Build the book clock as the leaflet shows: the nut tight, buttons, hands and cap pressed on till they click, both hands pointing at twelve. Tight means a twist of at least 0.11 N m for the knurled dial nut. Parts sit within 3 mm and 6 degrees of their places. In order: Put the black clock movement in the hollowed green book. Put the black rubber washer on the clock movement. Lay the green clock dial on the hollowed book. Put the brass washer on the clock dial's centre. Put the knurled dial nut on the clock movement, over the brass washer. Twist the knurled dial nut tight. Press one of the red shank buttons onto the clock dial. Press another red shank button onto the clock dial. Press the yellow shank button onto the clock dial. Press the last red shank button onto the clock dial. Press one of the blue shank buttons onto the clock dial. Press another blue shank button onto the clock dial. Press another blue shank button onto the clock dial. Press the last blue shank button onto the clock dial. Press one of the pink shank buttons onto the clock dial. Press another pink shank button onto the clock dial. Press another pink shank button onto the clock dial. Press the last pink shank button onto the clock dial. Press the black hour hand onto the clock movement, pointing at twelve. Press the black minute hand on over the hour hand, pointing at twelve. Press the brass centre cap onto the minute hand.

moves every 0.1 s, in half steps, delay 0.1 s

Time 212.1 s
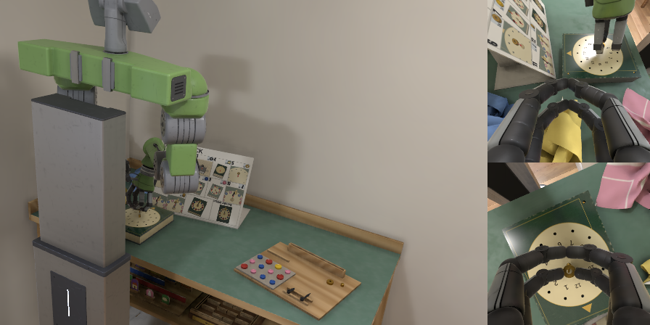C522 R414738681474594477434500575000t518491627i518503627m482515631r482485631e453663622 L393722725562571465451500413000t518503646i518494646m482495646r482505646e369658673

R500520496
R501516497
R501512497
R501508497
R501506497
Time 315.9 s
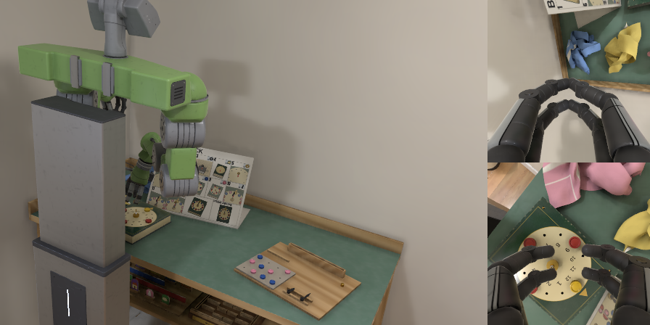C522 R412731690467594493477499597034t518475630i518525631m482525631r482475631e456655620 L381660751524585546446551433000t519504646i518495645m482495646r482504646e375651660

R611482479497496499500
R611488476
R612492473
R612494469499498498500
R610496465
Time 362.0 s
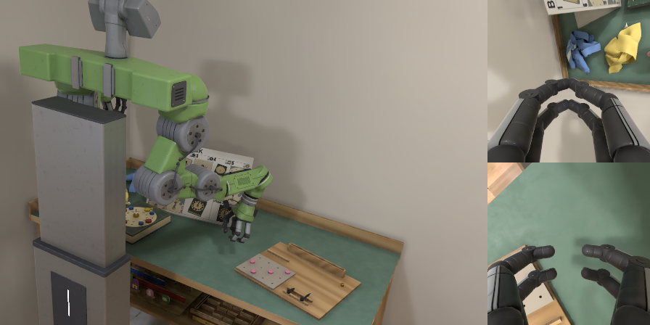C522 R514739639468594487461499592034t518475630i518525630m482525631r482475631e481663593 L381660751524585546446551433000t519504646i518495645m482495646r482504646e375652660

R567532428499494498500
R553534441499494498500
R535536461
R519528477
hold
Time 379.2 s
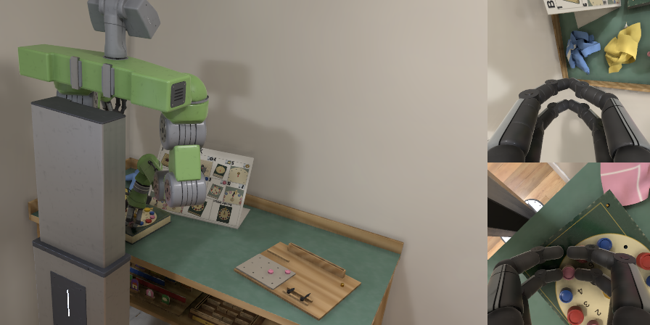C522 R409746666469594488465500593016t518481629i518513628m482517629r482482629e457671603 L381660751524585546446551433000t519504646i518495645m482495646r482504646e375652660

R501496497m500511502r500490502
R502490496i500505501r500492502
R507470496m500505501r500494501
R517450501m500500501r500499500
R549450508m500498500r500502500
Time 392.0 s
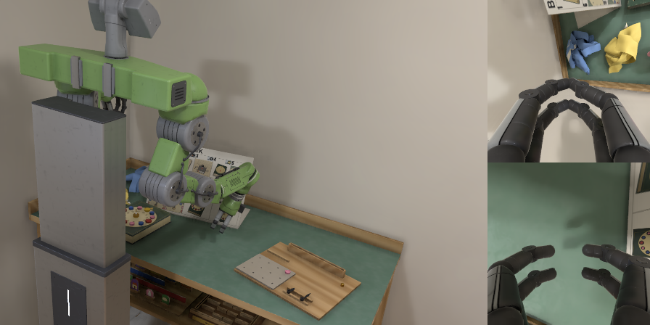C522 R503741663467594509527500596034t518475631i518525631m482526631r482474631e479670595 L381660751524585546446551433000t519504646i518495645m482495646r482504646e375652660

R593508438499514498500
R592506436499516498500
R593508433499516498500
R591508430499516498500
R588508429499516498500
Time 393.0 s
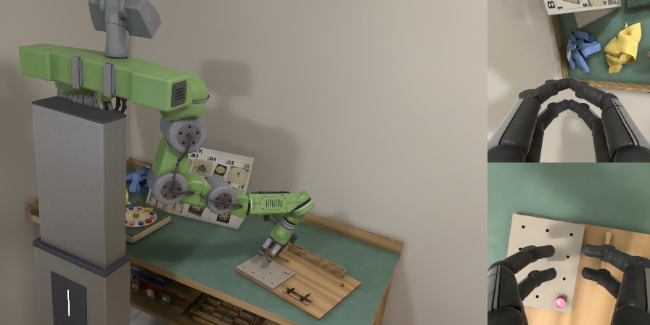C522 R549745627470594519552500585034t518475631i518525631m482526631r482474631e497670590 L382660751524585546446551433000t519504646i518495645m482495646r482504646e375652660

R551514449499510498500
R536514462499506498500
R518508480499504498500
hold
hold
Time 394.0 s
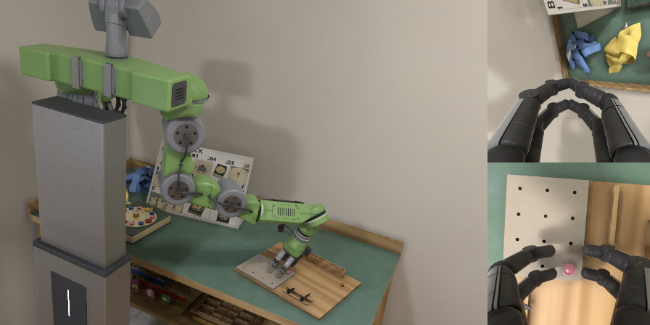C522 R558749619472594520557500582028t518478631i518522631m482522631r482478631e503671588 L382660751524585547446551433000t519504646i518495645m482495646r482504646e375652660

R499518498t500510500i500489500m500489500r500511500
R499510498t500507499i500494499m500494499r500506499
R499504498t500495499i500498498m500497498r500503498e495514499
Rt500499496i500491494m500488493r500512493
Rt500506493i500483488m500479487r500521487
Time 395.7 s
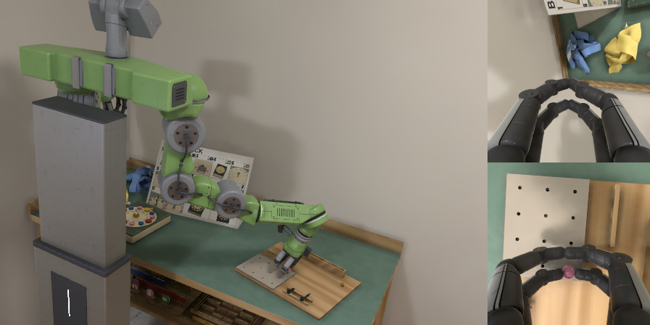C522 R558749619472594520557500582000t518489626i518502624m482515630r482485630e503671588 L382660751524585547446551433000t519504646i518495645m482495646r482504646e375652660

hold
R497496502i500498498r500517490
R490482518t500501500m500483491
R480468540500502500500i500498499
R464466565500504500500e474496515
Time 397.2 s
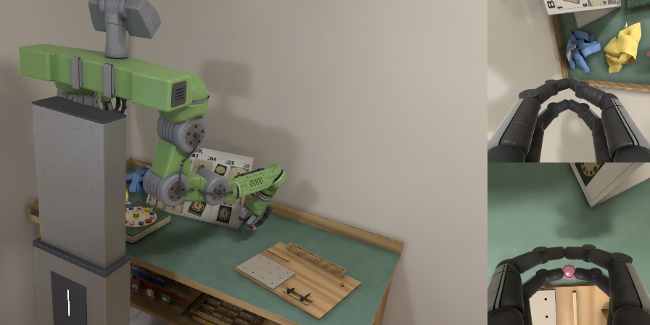C522 R523735670475594522568500573000t518489627i518502625m482515630r482485631e486667600 L381660751524585547446551433000t519504646i518495645m482495646r482504646e375652660

R414490570503508501500
R411492565501508502500t500500499i500499499
R407492560501508502500
R403492555503508501500
R400492550503508501500t500501500i500498499r500517491
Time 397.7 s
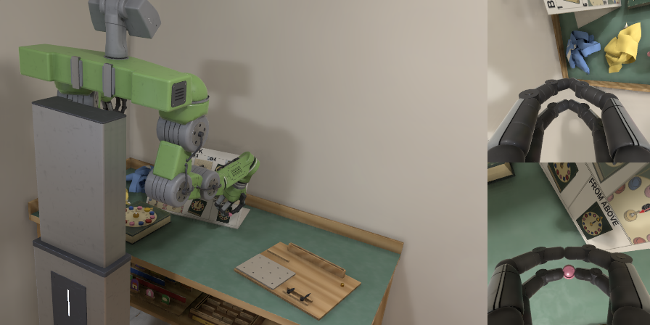C522 R499734688477594525573500568000t518488626i518502624m482515630r482485631e479667603 L381660751524585546446551433000t519504646i518495645m482495646r482504646e375652660

R397494542501508502500t500502500m500483490r500518490
R395496535501510502500t500502499i500497498r500518489
R393498527500510500500
R390496523500508500500i500498498r500517490
R389496517503508501500i500498499
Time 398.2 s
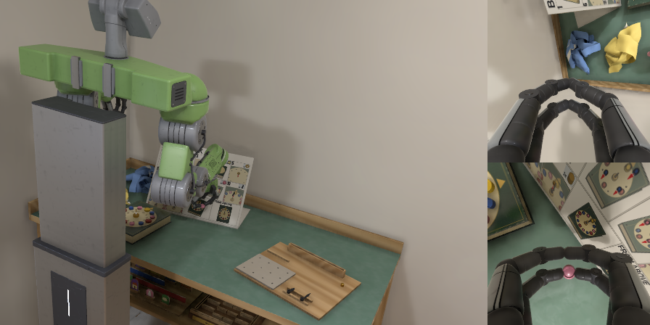C522 R470733697480594526579500562000t518489626i518502624m482515630r482485631e471666605 L381660751524585546446551433000t519504646i518495645m482495646r482504646e375652660

R388498511503508501500
R388502504501508502500
R388502499501508502500
R388504492501506502500
R390504486501506502500
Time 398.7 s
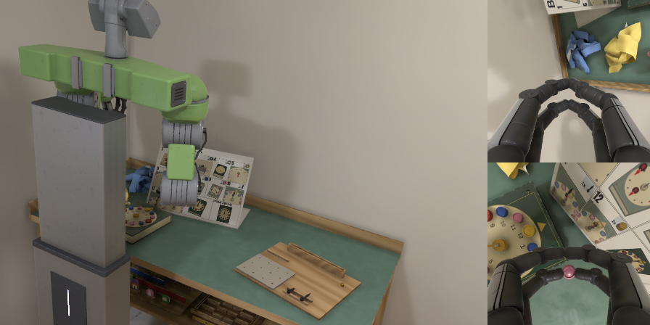C522 R440733699482594528583499556000t518489626i518502624m482515630r482485631e463666605 L381660751524585546446551433000t519504646i518495645m482495646r482504646e375652660

R389506482501508502500
R390506479501508502500
R390510475501506502500
R395512472501506502500
R403516469501506502500
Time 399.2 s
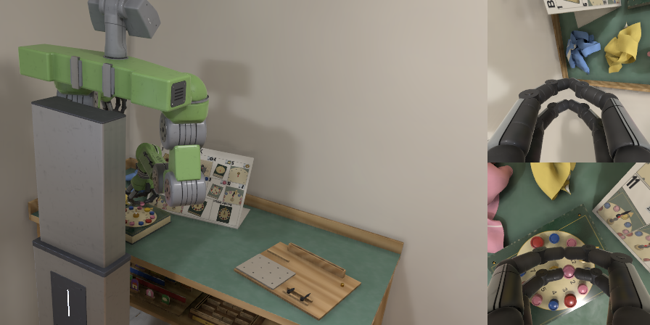C522 R411736694484594530587499550000t518489626i518502624m482515630r482485631e454666606 L381660751524585546446551433000t519504646i518495645m482495646r482504646e375652660

R414520472499504503500
R436524478498504501500
R458524483
R480516491
Re500512496
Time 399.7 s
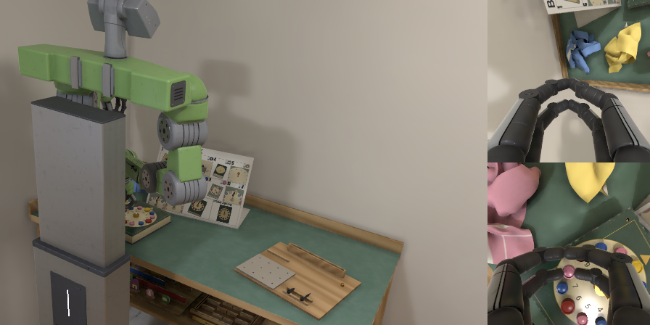C522 R396742689485594529588500547000t518489626i518502624m482515630r482485631e447667607 L381660751524585546446551433000t519504646i518495645m482495646r482504646e375652660

R501498497
hold
hold
hold
R501504497
R501512497
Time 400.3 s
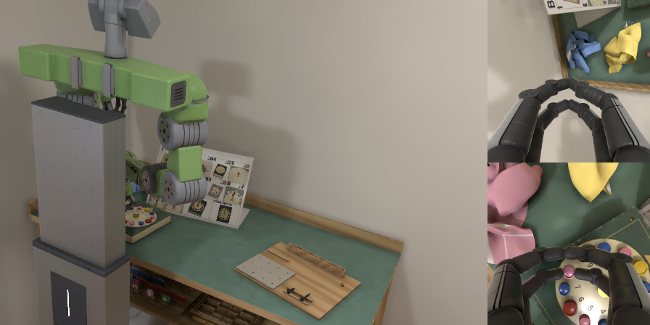C522 R395742689484594530588500547000t518489626i518502624m482515630r482485631e448668607 L381660751524585546446551433000t519504646i518495645m482495646r482504646e375652660

R502516496
R502516496
R501516497
R501516497
R501514497
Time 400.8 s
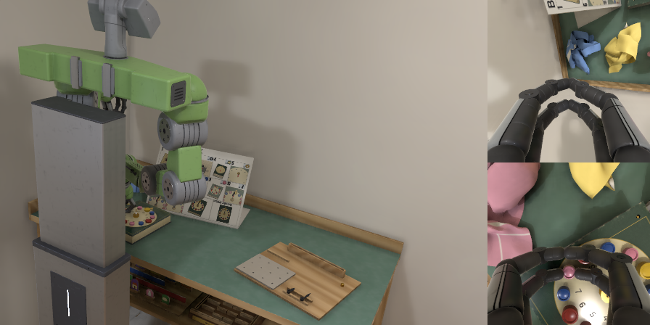C522 R396746689484594530588500547000t518489626i518502624m482515630r482485630e447669608 L381660751524585547446551433000t519504646i518495645m482495646r482504646e375652660

R501514497i500497498m500482490r500518490
Rt501502499i500496498m500481490
Rt501503499i500496497r500519490
Rm500480490
Ri500496497
hold
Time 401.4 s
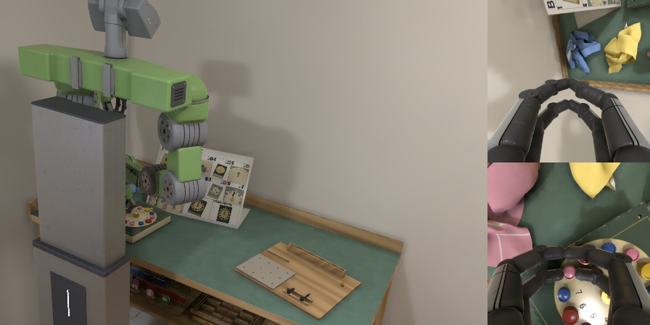C522 R396746689484594529588500547000t519489626i518502624m482516629r482485629e447669608 L381660751524585547446551433000t519504646i518495645m482495646r482504646e375652660

R502510496t500501500i500498499m500483492r500516492
R502506496t500496503i500507503m500492497r500507497
R501502497t500491504i500517505m500503500r500496500
R501500497t500490503i500519505m500506501r500493501
R501496497i500514504m500507502r500492502
R502492496m500506502
R505476497m500503501r500498501
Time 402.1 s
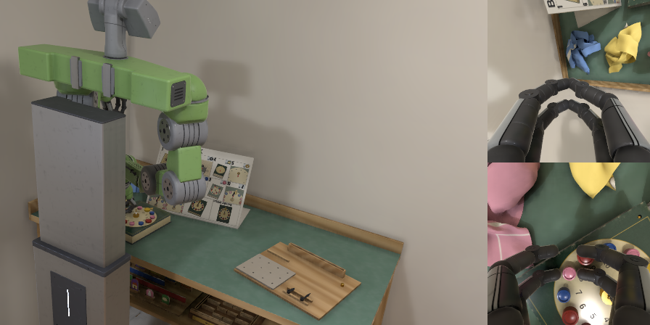C522 R395746689484594529588500547026t519479630i518521630m482521631r482478630e447669608 L381660751524585546446551433000t519504646i518495645m482495646r482504646e375652660

R511454498500498500500m500500499
R537442504500492500500m500499500
R574446507500486500500m500499500
R607456508499480498500
R627464506499476498500
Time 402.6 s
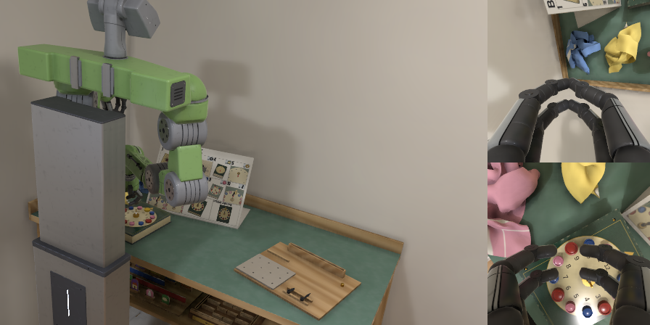C522 R406734690482594529584500553028t519478630i518522631m482522631r482477631e455666603 L381660751524585546446551433000t519504646i518495645m482495646r482504646e375652660

R634472502497474499500
R636480498497472499500
R638486493498470497500
R636488487498470497500
R637490479498470497500
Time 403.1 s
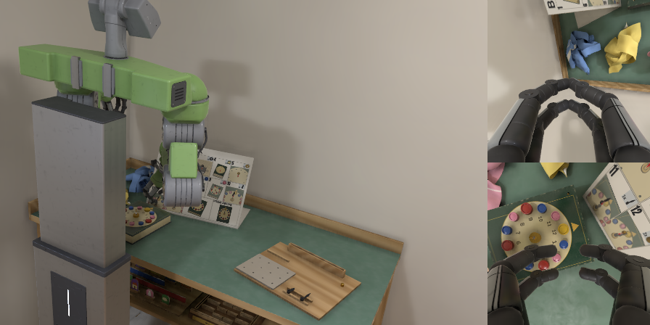C522 R441728690476595522568500573028t519478630i518522631m482522631r482477631e465664599 L381660751524585546446551433000t519504646i518495645m482495646r482504646e375652660

R637492472499470498500
R635496461499468498500
R632498456498468497500
R630498448498468497500
R626500442498468497500
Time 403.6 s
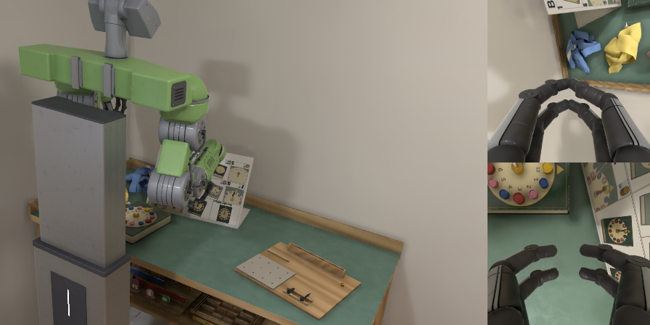C522 R473726683472595515548500588028t519478630i518522631m482522631r482477631e471664598 L381660751524585546446551433000t519504646i518495645m482495646r482504646e375652660

R622504432498468497500
R616506424498468497500
R611506417498468497500
R606508412498468497500
R602510405498468497500
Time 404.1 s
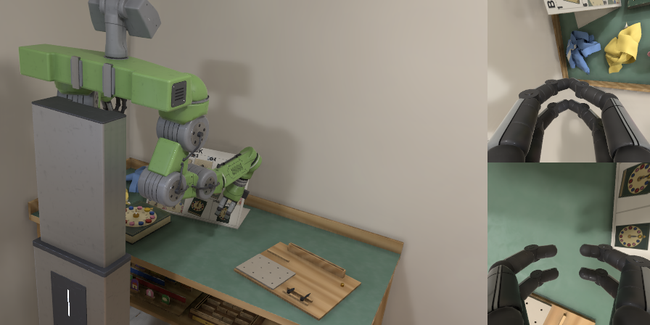C522 R504727665471595507521500598028t519478630i518522631m482522631r482477631e479663597 L381660751524585546446551433000t519504646i518495645m482495646r482504646e375652660

R597512401498468497500
R591512395498468497500
R585514392499470498500
R578516389499472498500
R573518384498472497500
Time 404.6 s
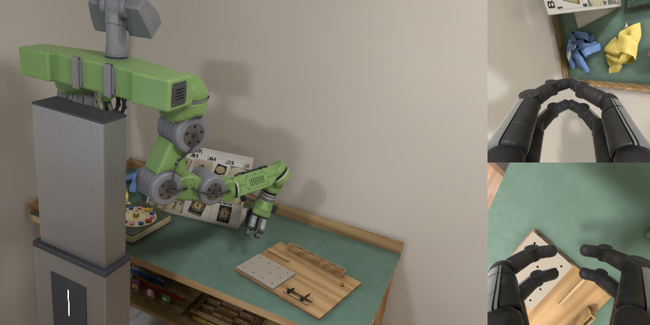C522 R531731636471596498490499600028t519478630i518522631m482522631r482477631e486666592 L381660751524585546446551433000t519504646i518495645m482495646r482504646e375652660

R569522382500472496500
R566524380500472496500
R559528379498472497500
R554530380498474497500
R546534389498478497500
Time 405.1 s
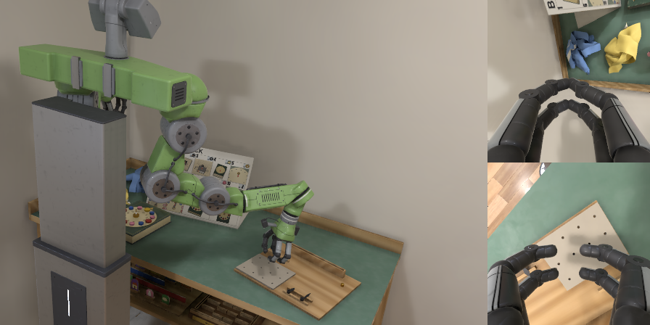C522 R547736608474596493468499595028t519478630i518522631m482522631r482477631e490671587 L382660751524585546446551433000t519504646i518495645m482495646r482504646e375652660

R538538403498482497500
R526540426498486497500
R515540451499490498500
R507530473499494498500
hold
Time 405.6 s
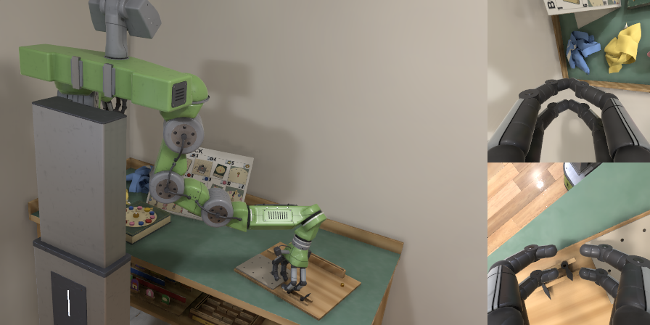C522 R556747585476596489454499589028t519478630i518522631m482522631r482477631e495678582 L382660751524585546446551433000t519504646i518495645m482495646r482504646e375652660

hold
hold
R499502498i500499500m500499500r500501500
R500512500t499505501i500495500m500495500r500505500
R500520500m500495500r500505500
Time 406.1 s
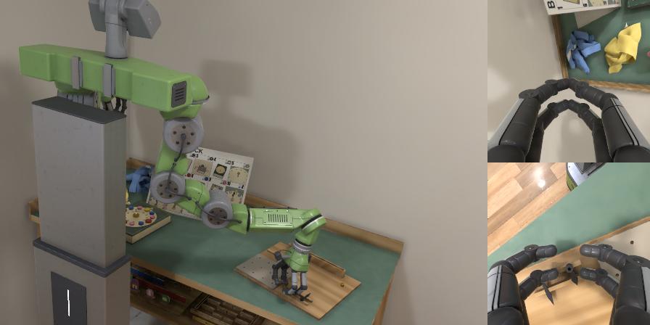C522 R556748585477597488454500589027t519478630i518522631m482521631r482478631e495678582 L382660751524585546446551433000t519504646i518495645m482495646r482504646e375652660

R500518500t500504500i500495500m500495500r500505500
R499512498t500503500i500495500m500495500r500506500
Ri500495500m500495500r500505500
Rt500503500i500495500m500495500r500505500
Rt500504500i500495500m500495500r500505500
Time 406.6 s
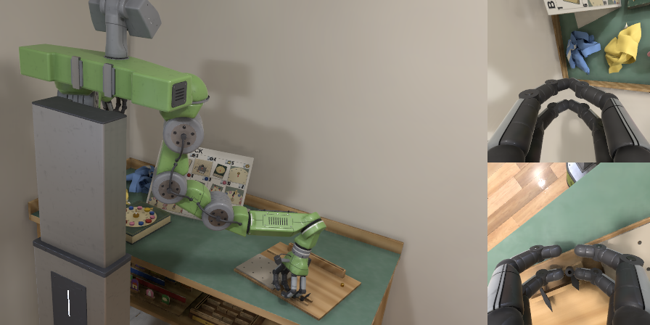C522 R556752585477597488454500589013t518485631i518514631m482514631r482486630e495679582 L382660751524585547446551433000t519504646i518495645m482495646r482504646e375652660

Rt500504500i500495500m500499500r500500501
Rt500504500i500495500r500499500
Rt500504500i500495500
Rt500505500i500495500
R499498498t500504499
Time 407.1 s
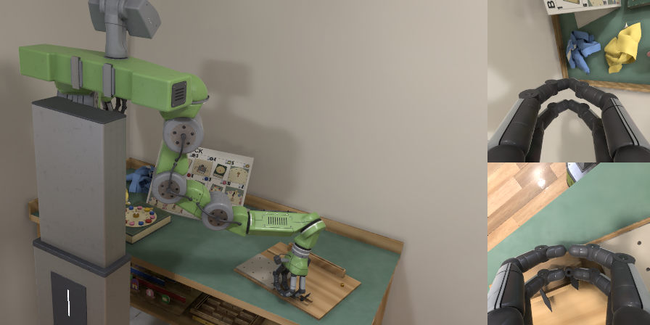C522 R556752585477597488454500589000t518491631i518506631m482513631r482487630e495679582 L382660751524585546446551433000t519504646i518495645m482495646r482504646e375652660

R499492498t500500499i500499499m500499499r500501500
R499486498t500502497i500494496m500494497r500505498
R499482498t500506495i500488492m500488493r500512494
R500482500t500511492i500483488m500483489r500517489
Ri500484488m500483489r500517489
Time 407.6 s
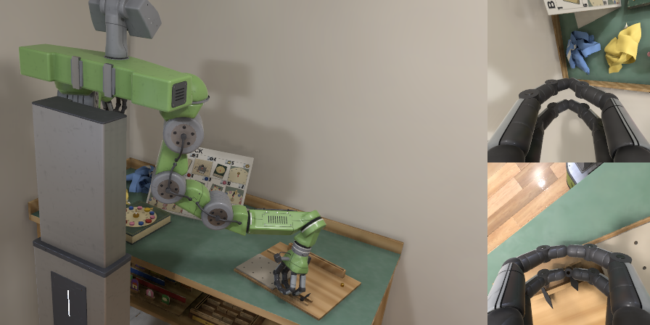C522 R556750585477597488454500589000t518492630i518504630m482511630r482487630e495679582 L382660751524585547446551433000t519504646i518495645m482495646r482504646e375652660

R499496498
hold
hold
R490490518
R477484539500498500500
R462482562
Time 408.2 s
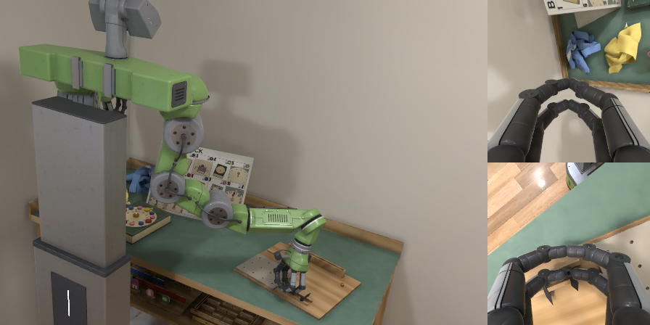C522 R555747588477597488454500589000t518493629i518503629m482511630r482488630e493677583 L382660751524585547446551433000t519504646i518495645m482495646r482504646e375652660

R454482576500498500500
R446482586
R442486590501498502500
R438488591501496502500
R434488588
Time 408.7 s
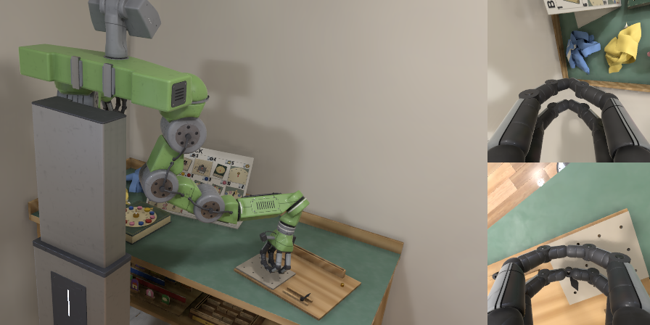C522 R542743609478597487452501587000t518493629i518503629m482511630r482488630e484675587 L381660751524585547446551433000t519504646i518495645m482495646r482504646e375652660

R431488588501498502500
R429488584
R425488582502498503500
R423488578
R420490578503498501500
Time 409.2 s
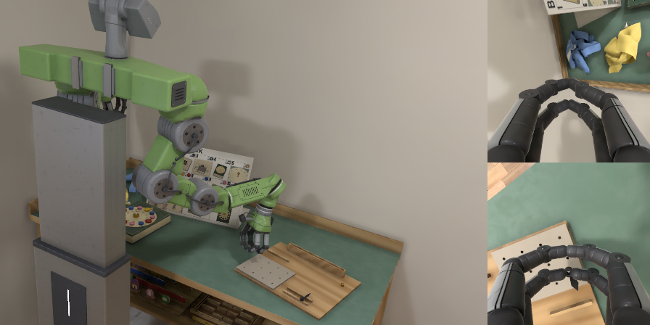C522 R523740632478597486449501586000t518493629i518503629m482511630r482488630e479671590 L381660751524585547446551433000t519504646i518495645m482495646r482504646e375652660

R418490574503496501500
R414490570
R412490566501498502500
R410492563501498502500
R408490561502498503500
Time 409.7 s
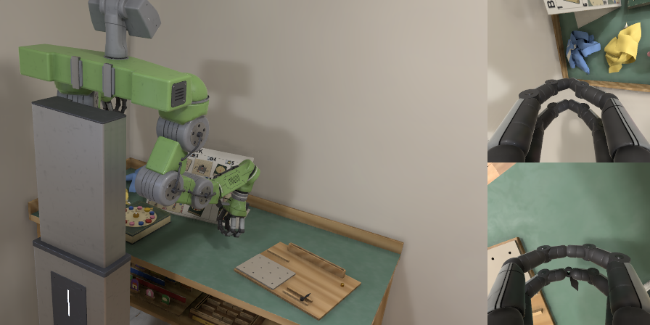C522 R501737651479597486447501585000t518493629i518503629m482511630r482488630e475668594 L381660751524585546446551433000t519504646i518495645m482495646r482504646e375652660

R405490556502498503500
R402490554501498502500
R401492549501496502500
R399492546
R396494541501498502500
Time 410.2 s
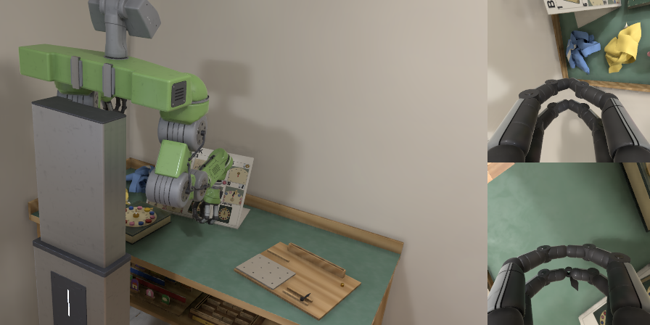C522 R478735664479597485445501583000t518493629i518503629m482511630r482488630e472666599 L381660751524585546446551433000t519504646i518495645m482495646r482504646e375652660

R395494539501498502500
R395492535
R393494531502498503500
R393496527
R393496524501498502500
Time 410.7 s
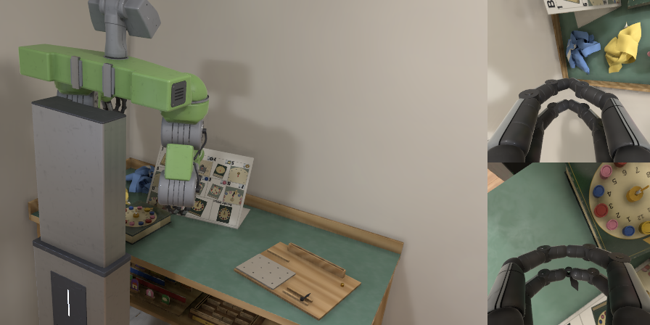C522 R450734674479597485443501582000t518493629i518503629m482511630r482488630e466665607 L381660751524585546446551433000t519504646i518495645m482495646r482504646e375652660

R391496520501496502500
R392496518
R399498514501498502500
R407502509
R429506505
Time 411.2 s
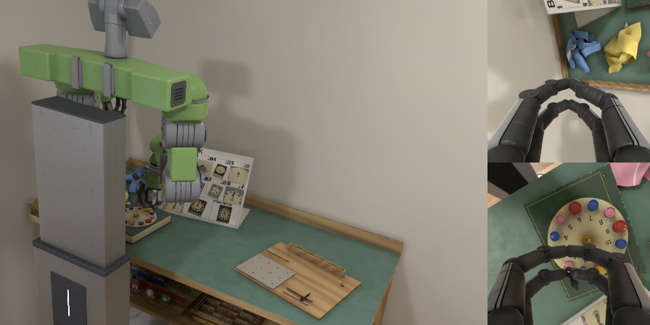C522 R422734680480597484441501581000t518493629i518503629m482511630r482488630e456662616 L381660751524585546446551433000t519504646i518495645m482495646r482504646e375652660

R450508502
R474504499
R492500498
hold
hold
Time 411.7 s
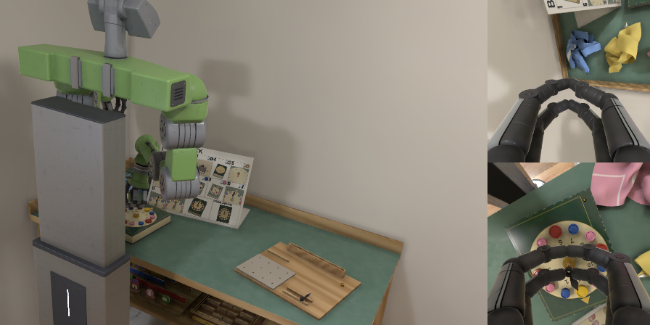C522 R410735681479597484441501581000t518493629i518503629m482511630r482488630e451662620 L381660751524585546446551433000t519504646i518495645m482495646r482504646e375652660

hold
hold
R501506497
R502512499
R502514499500502500500
R501512497
